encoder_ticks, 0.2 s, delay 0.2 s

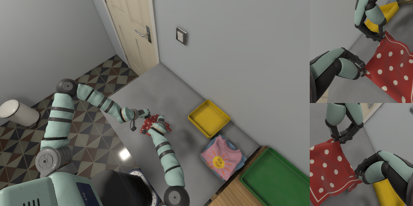R joints 95 13 -88 68 78 -53 63, 546 153 119, 2 1 -100, 77 63 3, 0, tips 13 36 103, 19 44 105, 4 44 104. L joints 106 73 -123 120 45 -49 114, 505 247 120, 8 0 -100, -99 7 -8, 0, tips 13 -42 102, 18 -48 106, 3 -37 101. Torso joints 253. Base. Camera 394 -127 983, 22 43 -88, 78 -61 -11
3130,2199,1051,2818,2933,1440,2763,0,13,36,103,19,44,105,4,44,104,3255,2873,644,3416,2557,1494,3343,0,13,-42,102,18,-48,106,3,-37,101,253,0,0,2048

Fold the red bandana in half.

3132,2201,1052,2821,2935,1438,2764,0,16,59,91,16,29,97,4,38,100,3259,2876,643,3417,2560,1495,3339,0,16,-61,91,16,-27,96,4,-35,100,253,0,0,2048
